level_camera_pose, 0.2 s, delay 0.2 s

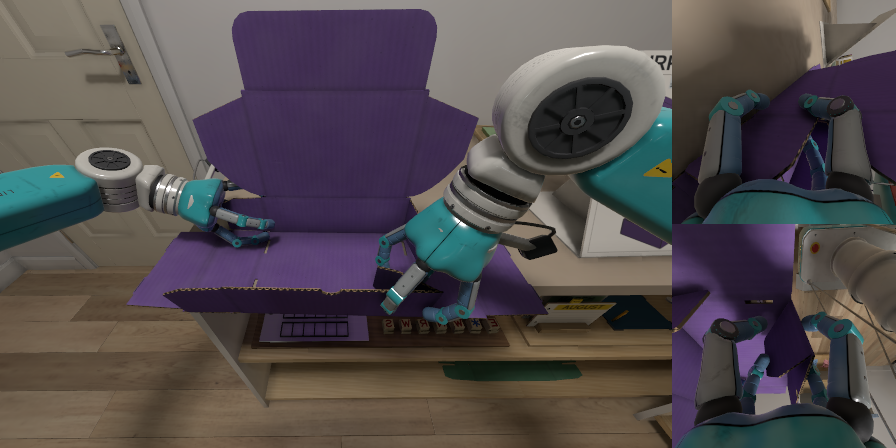R 87 254 168, -26 96 1, -71 -19 -68, 53, tips 0 -33 123, 33 0 123, 0 34 123, -34 0 123. L -118 265 316, 91 41 9, 31 -81 50, 46, tips 0 30 123, 30 0 123, 0 -29 124, -30 0 123. Base. Head 0 41. Camera 305, 0 66 75, 100 0 0
R522563292474596501429481432053t500500500i500500500m500500500r500500500 L470566329591541509531419550046t500500500i500500500m500500500r500500500 B500500500 E500500

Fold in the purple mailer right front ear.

R521563292474596501429481432052m500499500r500500501 L470569328591541509531419550069t500499499m500475501
